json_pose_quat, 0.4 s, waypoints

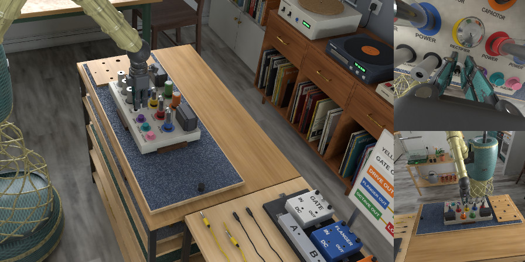R 650 -277 102, 1 0 -100, 6 -100 0, 18. Base. Camera 305 -1494 1096, 33 67 -67, 92 -38 8
{"arm": {"position": [0.650, -0.277, 0.102], "rotation": [0.002, 0.999, 0.032, 0.006], "gripper": 0.018}, "base": [0.000, 0.000, 0.000]}

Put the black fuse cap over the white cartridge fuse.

{"arm": {"position": [0.650, -0.279, 0.114], "rotation": [0.002, 0.999, 0.032, 0.007]}}
